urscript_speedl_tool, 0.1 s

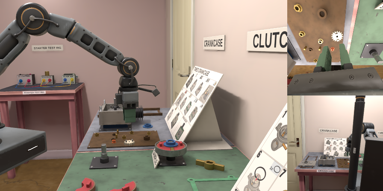R -58 257 977, 0 100 0, 22 0 -97, 23. Base. Camera 354, 0 17 98, 100 2 0

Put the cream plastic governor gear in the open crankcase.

speedl(in_tool([-0.008, 0.014, 0.105, 0.07, -0.02, -0.12]), a=5)
rq_move(193)
set_base([0.000, 0.000, 0.00])
